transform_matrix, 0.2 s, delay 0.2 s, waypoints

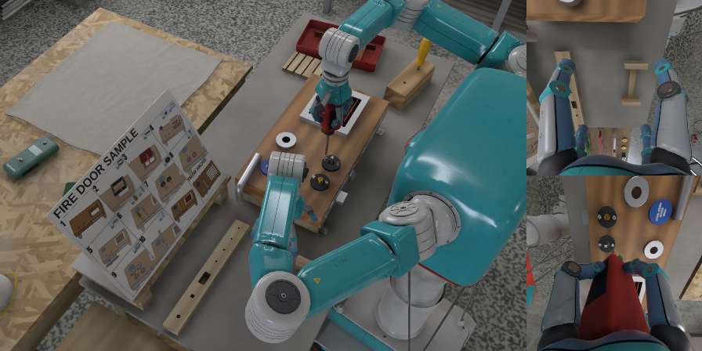R 363 50 291, -1 0 -100, 83 -55 0, 35, tips 0 -26 122, 23 0 122, 0 22 122, -25 0 122. L 296 329 202, -1 0 -100, -59 -81 1, 126, tips 0 73 123, 72 0 123, 0 -73 123, -73 0 123. Base. Camera -47 843 1229, 37 -47 -80, -79 -61 -1
right matrix: 0.552 0.834 -0.005 0.363 0.834 -0.552 0.000 0.050 -0.003 -0.004 -1.000 0.291; gripper: 0.035; thumb: 0.000 -0.026 0.122; index: 0.023 0.000 0.122; middle: 0.000 0.022 0.122; ring: -0.025 0.000 0.122
left matrix: 0.808 -0.590 -0.007 0.296 -0.590 -0.808 -0.002 0.329 -0.005 0.006 -1.000 0.202; gripper: 0.126; thumb: 0.000 0.073 0.123; index: 0.072 0.000 0.123; middle: 0.000 -0.073 0.123; ring: -0.073 0.000 0.123
base: 0.000 0.000 0.000

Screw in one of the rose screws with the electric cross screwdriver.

right matrix: 0.557 0.831 -0.013 0.362 0.831 -0.556 0.013 0.051 0.003 -0.018 -1.000 0.278; gripper: 0.020; thumb: 0.000 0.005 0.102; index: -0.020 0.004 0.086; middle: 0.001 -0.020 0.088; ring: 0.018 0.004 0.088
left matrix: 0.806 -0.592 -0.015 0.296 -0.592 -0.806 -0.014 0.328 -0.004 0.021 -1.000 0.202; thumb: 0.000 0.072 0.124; ring: -0.072 0.000 0.123
base: 0.000 0.000 -0.001
